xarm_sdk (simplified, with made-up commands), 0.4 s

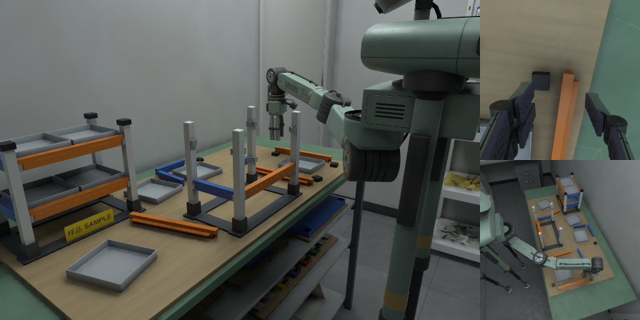R 742 -448 98, -4 -1 -100, 13 -99 0, 57. Base. Camera 1 809 461, 57 -76 -31, -80 -60 -1
arm.set_servo_cartesian([742.1, -447.9, 97.8, 180.0, 2.4, 7.2])
arm.set_gripper_position(401)
base.move(0.0, 0.0, 0.0)

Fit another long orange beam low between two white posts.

arm.set_servo_cartesian([735.2, -463.6, 72.0, 180.1, 0.2, 0.3])
base.move(-0.1, 0.2, 0.0)
